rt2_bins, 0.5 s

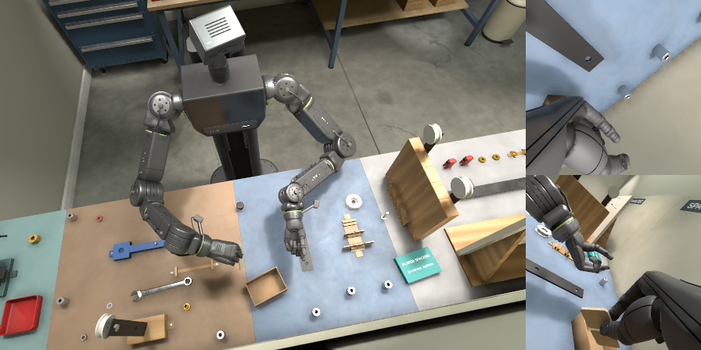R 582 -39 156, 11 32 -94, 33 88 34, 0, tips 12 33 105, 14 44 106, 5 38 54, -8 35 48, -18 35 43. L 619 161 149, 92 -1 38, -38 13 92, 7, tips 12 -25 104, 13 -54 106, 5 -37 62, -8 -34 55, -18 -33 50. Base. Camera 827 41 1098, -48 4 -88, 17 98 -5

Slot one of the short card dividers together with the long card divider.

0 148 143 117 91 80 176 254 128 128 128 128 128 128 128 128 128 128 128 128 128 128 128 142 158 122 71 155 163 230 128 128 128 128 128 128 128 128 128 128 128 128 128 128 128 128 128 128
